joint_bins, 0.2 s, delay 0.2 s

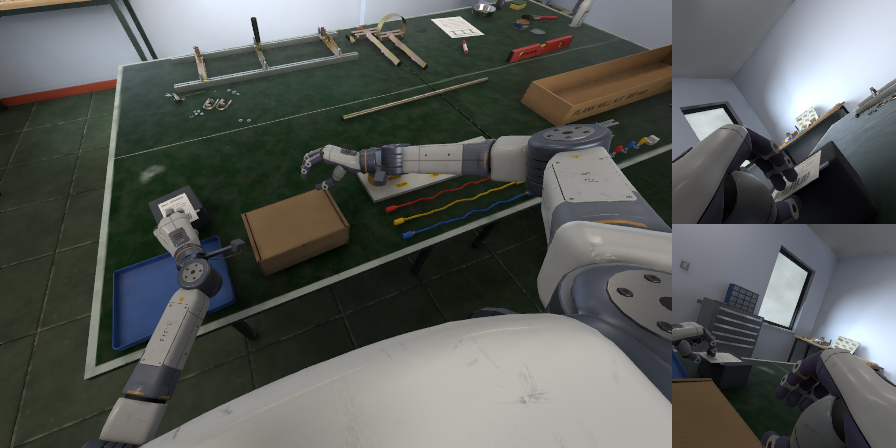R joints 68 52 -100 79 16 33 73, 609 -160 908, 15 68 -72, 60 52 61, 34, tips 15 22 124, 21 71 125, 4 72 125, -12 72 121, -27 74 110. L joints 13 16 -32 87 -66 -45 88, 654 196 839, 74 20 -64, -62 -17 -76, 12, tips 15 -34 124, 23 -61 125, 6 -61 125, -10 -40 66, -21 -39 59. Torso joints 724. Base. Camera 117 -27 1425, 53 -22 -82, -38 -93 0

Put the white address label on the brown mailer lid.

128 128 128 128 128 128 128 91 128 128 128 128 128 128 128 128 128 128 128 128 128 128 128 128 128 128 128 128 128 128 0 128 125 128 128 130 127 128 131 128 128 128 128 128 128 128 128 128 128 128
